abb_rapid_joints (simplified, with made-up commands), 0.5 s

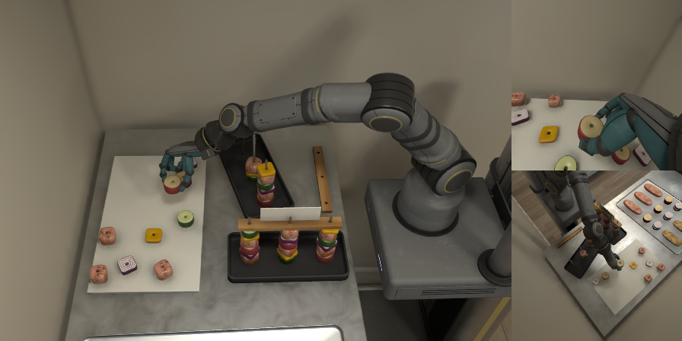R joints -20 33 -37 96 72 23 -21, 632 -37 108, 28 42 -86, 83 -55 0, 21, tips 13 15 105, 13 62 105, 5 36 55. Torso joints 532. Base. Camera 486 774 1055, -3 -66 -75, -100 3 1
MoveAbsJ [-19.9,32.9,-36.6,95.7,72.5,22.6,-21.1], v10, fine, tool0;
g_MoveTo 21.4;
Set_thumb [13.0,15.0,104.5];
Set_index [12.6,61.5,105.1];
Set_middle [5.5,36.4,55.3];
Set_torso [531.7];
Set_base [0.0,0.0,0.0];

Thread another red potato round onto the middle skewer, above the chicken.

MoveAbsJ [-7.2,15.7,-40.8,106.6,66.4,50.3,-49.3], v300, fine, tool0;
g_MoveTo 6.7;
Set_thumb [13.9,27.8,102.3];
Set_index [14.5,48.8,102.4];
Set_middle [5.5,37.0,53.4];
Set_base [0.1,-0.1,0.0];
